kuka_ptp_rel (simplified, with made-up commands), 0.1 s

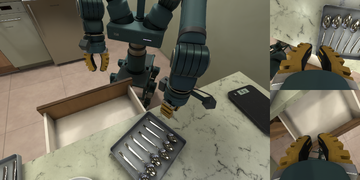R joints -14 43 3 93 -36 36 24, 632 -23 992, 30 10 -95, 31 -95 0, 15. L joints -1 59 -16 52 -10 66 57, 719 273 961, 2 6 -100, 86 -51 -1, 16. Torso joints 106. Camera 979 197 1336, -63 -12 -77, -25 97 5

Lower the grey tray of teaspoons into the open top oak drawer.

R: PTP_REL {A1 -0.36, A2 1.08, A3 0.02, A4 -1.35, A5 0.08, A6 0.35, A7 0.13}
R: GRIP(13.6)
L: PTP_REL {A1 0.37, A2 0.75, A3 0.03, A4 -0.12, A5 0.11, A6 -0.85, A7 0.10}
L: GRIP(14.6)
